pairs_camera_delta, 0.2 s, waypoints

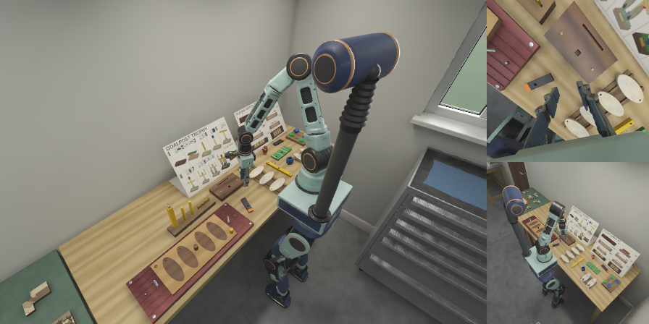R 5 93 1187, -1 76 65, -31 -62 72, 45. Base. Camera 942, 0 -76 -65

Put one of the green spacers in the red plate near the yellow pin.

position x=+32 y=-36 z=+42 rotation rx=+0.6 ry=+0.1 rz=-0.1 | base forward=+0 left=+0 turn_left=+0.0
